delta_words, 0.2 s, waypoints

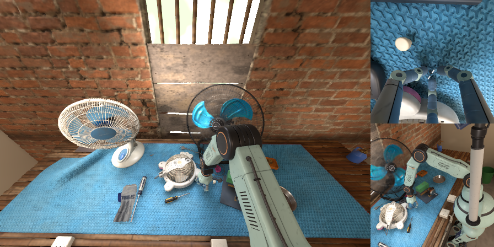R 125 833 413, 0 100 0, -76 0 -65, 23, tips 0 -19 146, 17 10 146, -17 10 146. Base. Camera 1569, 0 60 80, 100 0 0

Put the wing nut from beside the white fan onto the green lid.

R right 0 close 7t500504500i496498500m504498500
